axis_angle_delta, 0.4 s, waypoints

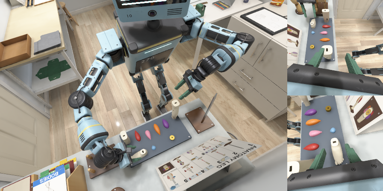R 578 -344 73, -2 61 -79, 100 3 0, 58. L 421 -2 223, -9 -67 -74, -97 23 -9, 64. Base. Camera 815 -303 907, -56 14 -82, 39 91 -11

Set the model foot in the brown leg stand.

right position: 0.0 0.0 0.0
left position: 2.5 0.7 -3.8; rotation: -0.39 0.37 0.84 15.7
base: 0.0 0.0 0.0
